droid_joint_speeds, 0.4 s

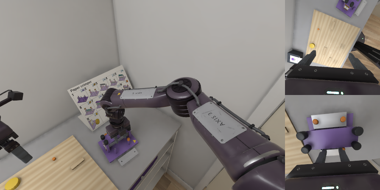R joints 86 6 -113 59 -68 9 126, 553 -46 99, -2 0 -100, 35 -94 0, 39. L joints 145 46 -139 110 -73 31 97, 453 272 351, 0 0 -100, -71 -70 0, 110. Torso joints 874. Base. Camera 133 -27 735, 73 -25 -64, -32 -95 0

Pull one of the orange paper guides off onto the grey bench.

[0.07, 0.24, -0.05, 0.23, 0.06, 0.00, -0.01, 0.72, 0.02, 0.02, 0.01, 0.05, -0.01, -0.01, 0.02, 0.00, 0.002, 0.002, 0.001, 0.003]
